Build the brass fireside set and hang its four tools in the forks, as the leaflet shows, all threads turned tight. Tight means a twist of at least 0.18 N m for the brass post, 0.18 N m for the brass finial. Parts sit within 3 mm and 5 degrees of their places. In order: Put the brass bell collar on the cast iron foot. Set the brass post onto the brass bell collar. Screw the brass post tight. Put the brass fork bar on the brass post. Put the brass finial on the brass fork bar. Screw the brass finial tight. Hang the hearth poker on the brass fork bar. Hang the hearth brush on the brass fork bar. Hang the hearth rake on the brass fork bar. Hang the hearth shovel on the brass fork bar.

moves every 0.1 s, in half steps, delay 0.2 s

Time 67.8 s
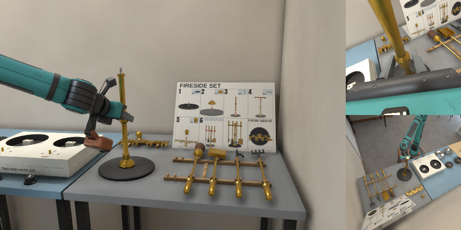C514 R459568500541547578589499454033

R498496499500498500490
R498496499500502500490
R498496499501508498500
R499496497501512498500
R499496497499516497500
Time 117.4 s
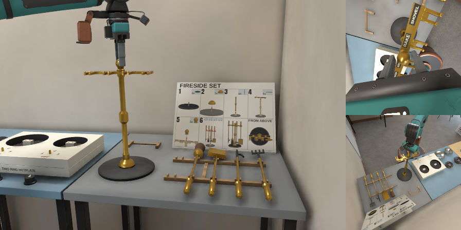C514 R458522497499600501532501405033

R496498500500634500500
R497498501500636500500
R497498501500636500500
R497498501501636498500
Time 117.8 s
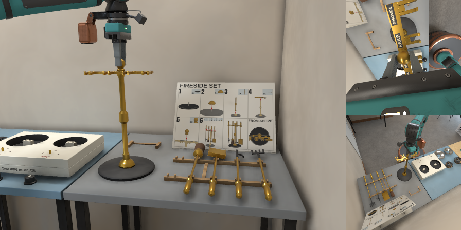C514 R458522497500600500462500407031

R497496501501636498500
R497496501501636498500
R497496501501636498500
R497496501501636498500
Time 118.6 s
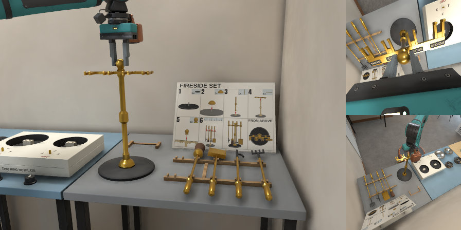C514 R457522497500600500411500546031

R500496500499636497500
R498496499499636497500
R498496499499636497500
R498496499499636497500
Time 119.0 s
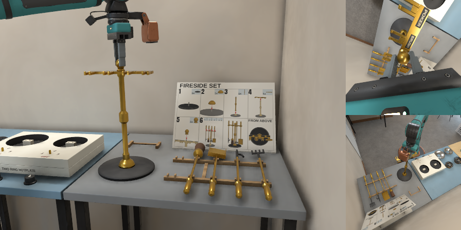C514 R457522497500600500475500597031

R498496499500636500500
R498496499500636500500
R498496499500636500500
R498496499498634499500
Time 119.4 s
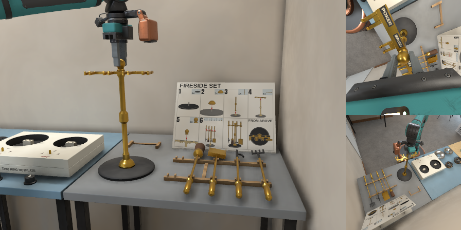C514 R457522497500600500555500584031

R498496499498634499500
R498496499500636500500
R498496499500636500500
R498496499500636500500
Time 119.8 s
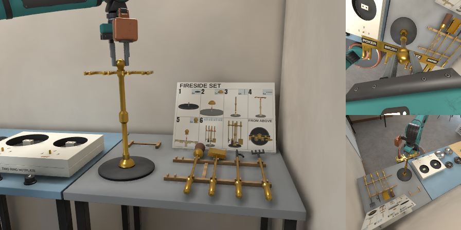C514 R457522497500600499599500516031

R498496499500628500500
R498496499500590500500
hold
hold
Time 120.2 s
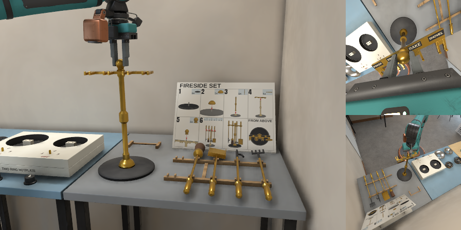C514 R457522497499600500580500440031

hold
hold
R496496498500456500511
R496496498500412500500
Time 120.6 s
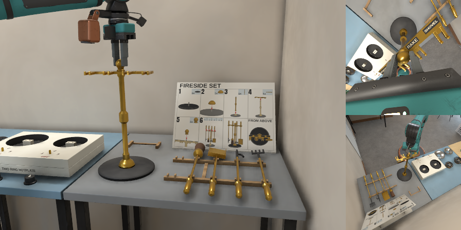C514 R457522497499600500573500431031

R498496499500378500500
R498496499502370501500
R496496498502370501500
R496496498501370498500
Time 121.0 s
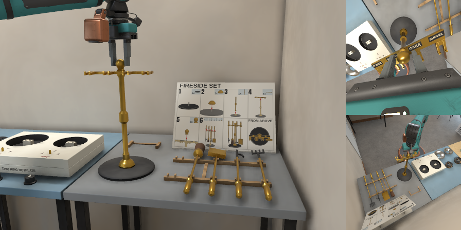C514 R457522497499600499597501476042

R496496498501370498500
R496498498501370498500
R498498499500370500500
R498498499500370500500
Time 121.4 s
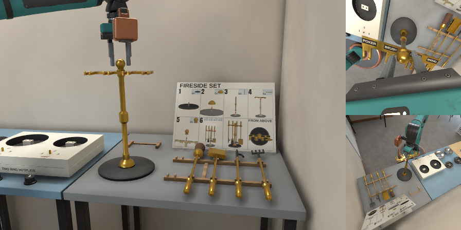C514 R457522497500600499585501553042

R498496499500370500500
R496496498501370498500
R497496496503370499500
R496496498503370499500
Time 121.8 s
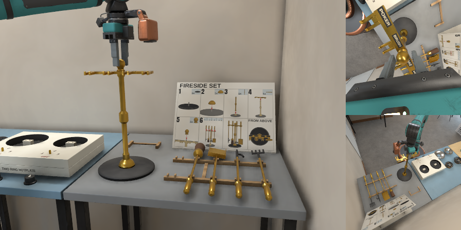C514 R458522497500600499521501598042

R498498499500370500500
R498498499500370500500
R496498498500370500500
R496496498500370500500
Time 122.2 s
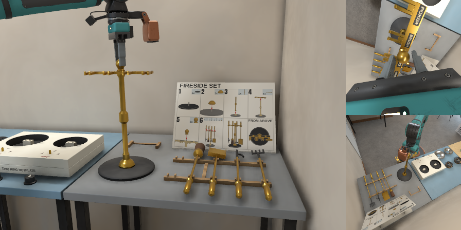C514 R458522497501600500444501583042

R496496498500370500500
R498496499502370501500
R498498499502370501500
R498498499502370501500
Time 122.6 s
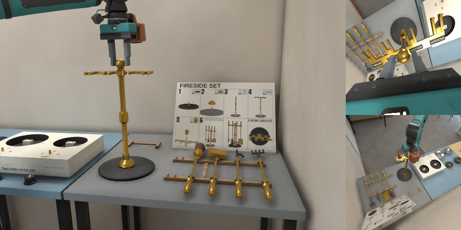C514 R457522497501600500402501518042

R496498498500370500500
R496496498500370500500
R496496498500370500500
R496496498500378500500
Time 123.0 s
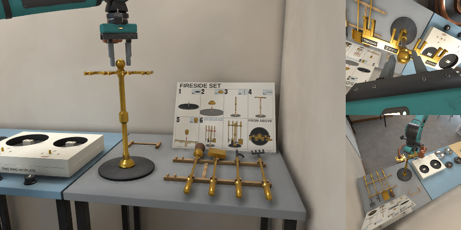C514 R458522497500600501419501442042

R496498498500414500500
R498498499500464500460
R498498499500532500460
R498498499500588500463
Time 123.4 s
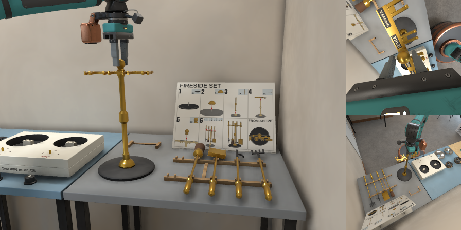C514 R457522497500600501471501404042

R498498499500622500500
R498498499500632500500
R498496499500634500500
R498496499500634500500
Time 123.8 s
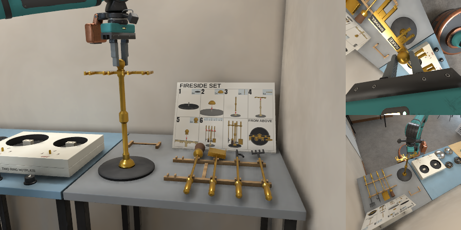C514 R457522497500600501428501430031

R498496499500634500500
R498496499500634500500
R498496499500634500500
R498496499500634500500
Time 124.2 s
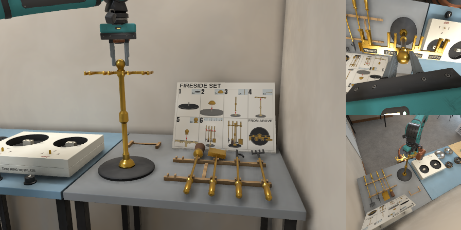C514 R457522497500600500400500505031

R498496499500634500500
R498496499500634500500
R498496499500634500500
R498496499499634497500
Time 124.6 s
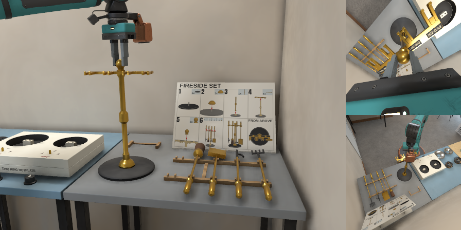C514 R457522497500600500435500576031

R498496499499636497500
R498496499498628499500
R498496499500594500500
R498496499500556500500
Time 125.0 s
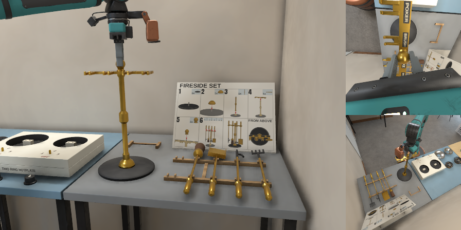C514 R457522497500600500512500599031

R498496499500530500500
R498496499500520500500
R498496499500518500500
R498496499498516499500
